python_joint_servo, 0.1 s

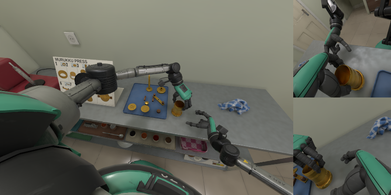R joints 35 59 -78 114 -37 -33 168, 455 -94 54, 36 79 -49, 91 -42 0, 83, tips 15 -2 125, 24 96 125, 6 96 125, -10 40 66, -21 39 60. L joints 75 20 -86 64 112 -69 -80, 495 -2 83, 1 -1 -100, 40 91 0, 49, tips 15 -15 124, 24 -80 125, 6 -78 125, -10 -43 56, -22 -42 51. Torso joints 306. Base. Head 23 46. Camera 101 32 559, 59 27 -76, 39 -92 -2
right.servo_j([0.602, 1.035, -1.359, 1.983, -0.649, -0.575, 2.937])
right.gripper.move(0.083)
right.move_thumb(0.015, -0.002, 0.125)
right.move_index(0.024, 0.096, 0.125)
right.move_middle(0.006, 0.096, 0.125)
right.move_ring(-0.010, 0.040, 0.066)
right.move_little(-0.021, 0.039, 0.060)
left.servo_j([1.309, 0.350, -1.493, 1.115, 1.953, -1.213, -1.390])
left.gripper.move(0.049)
left.move_thumb(0.015, -0.015, 0.124)
left.move_index(0.024, -0.080, 0.125)
left.move_middle(0.006, -0.078, 0.125)
left.move_ring(-0.010, -0.043, 0.056)
left.move_little(-0.022, -0.042, 0.051)
torso.move(0.306)
base.move(0.000, 0.000, 0.000)
head.move(0.401, 0.800)

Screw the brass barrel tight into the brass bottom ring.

right.servo_j([0.603, 1.035, -1.359, 1.982, -0.649, -0.574, 2.938])
right.move_index(0.023, 0.096, 0.125)
right.move_middle(0.006, 0.097, 0.125)
right.move_ring(-0.010, 0.040, 0.065)
left.servo_j([1.323, 0.154, -1.481, 0.810, 1.968, -1.503, -1.796])
left.gripper.move(0.034)
left.move_thumb(0.016, -0.044, 0.117)
left.move_index(0.022, -0.063, 0.123)
left.move_middle(0.006, -0.064, 0.121)
left.move_little(-0.021, -0.042, 0.051)
